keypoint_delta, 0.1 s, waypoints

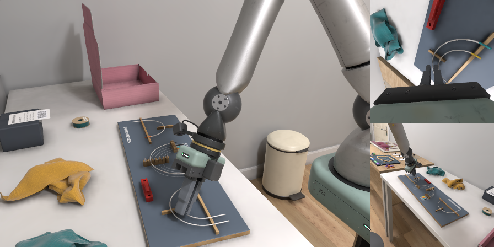R -8 447 526, -36 85 -38, 58 52 62, 7. Camera 1329, 0 44 90, 100 1 0

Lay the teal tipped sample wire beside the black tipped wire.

R498506497498497497503502503
